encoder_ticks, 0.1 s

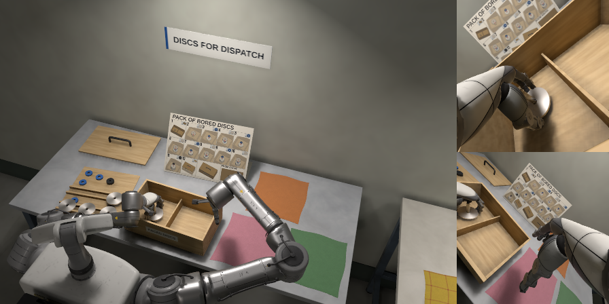R joints 68 74 -52 115 -107 69 -138, 576 -211 232, 0 0 -100, 95 30 0, 104, tips 9 -10 133, 25 112 135, 6 113 135, -11 113 131. L joints 39 36 -56 117 17 -87 67, 612 98 32, 4 0 -100, -100 8 -4, 67, tips 12 -9 134, 26 -92 135, 7 -92 135, -11 -47 60. Torso joints 691. Base. Camera -433 -581 1539, 70 23 -68, 33 -95 2
2816,2885,1458,3354,826,2838,473,104,9,-10,133,25,112,135,6,113,135,-11,113,131,2496,2453,1413,3377,2241,1063,2813,67,12,-9,134,26,-92,135,7,-92,135,-11,-47,60,691,0,0,2048

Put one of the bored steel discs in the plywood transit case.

2816,2885,1458,3354,826,2838,473,104,9,-10,133,25,112,135,7,113,135,-11,113,131,2496,2453,1413,3377,2241,1064,2813,72,11,-6,134,26,-95,135,7,-95,135,-12,-47,60,691,0,0,2048
